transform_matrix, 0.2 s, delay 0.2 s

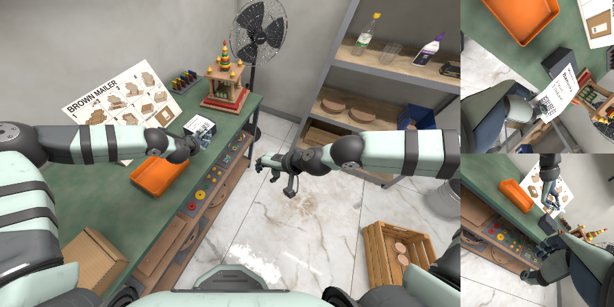R 436 -117 955, 3 5 -100, 70 71 5, 40, tips 13 13 105, 17 65 105, 4 66 105, -10 66 102. L 604 98 993, 94 -35 2, -3 -2 100, 0, tips 13 -34 104, 18 -42 105, 3 -41 105, -11 -38 103. Base. Head 0 52. Camera 130 0 1466, 61 0 -79, 0 -100 0
right matrix: -0.709 0.704 0.031 0.436 0.705 0.708 0.046 -0.117 0.011 0.055 -0.998 0.955; gripper: 0.040; thumb: 0.013 0.013 0.105; index: 0.017 0.065 0.105; middle: 0.004 0.066 0.105; ring: -0.010 0.066 0.102
left matrix: 0.351 -0.035 0.936 0.604 0.936 -0.024 -0.352 0.098 0.035 0.999 0.024 0.993; gripper: 0.000; thumb: 0.013 -0.034 0.104; index: 0.018 -0.042 0.105; middle: 0.003 -0.041 0.105; ring: -0.011 -0.038 0.103
base: 0.000 0.000 0.000
head: 0.001 0.909

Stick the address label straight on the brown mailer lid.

right matrix: -0.709 0.705 0.031 0.436 0.705 0.707 0.047 -0.117 0.011 0.055 -0.998 0.955; gripper: 0.039; index: 0.017 0.066 0.105; middle: 0.003 0.065 0.105
left matrix: 0.599 -0.108 0.794 0.540 0.795 -0.035 -0.605 0.081 0.093 0.994 0.065 0.996; thumb: 0.013 -0.049 0.098; index: 0.016 -0.027 0.098; middle: 0.004 -0.034 0.100
head: 0.002 0.907
